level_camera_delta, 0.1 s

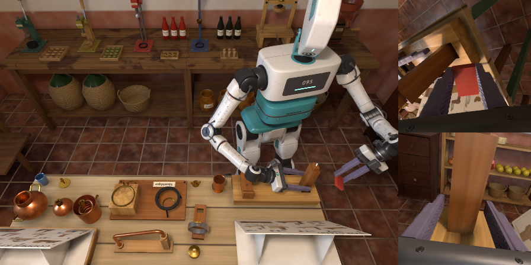R 478 1006 587, 97 25 -1, -1 0 -100, 70. L 623 960 582, -60 79 -11, 77 54 -35, 39. Base. Camera 1113, -1 75 67, 100 1 0

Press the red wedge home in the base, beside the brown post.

R470485500501503502500 L495499502509494503490 B500500500
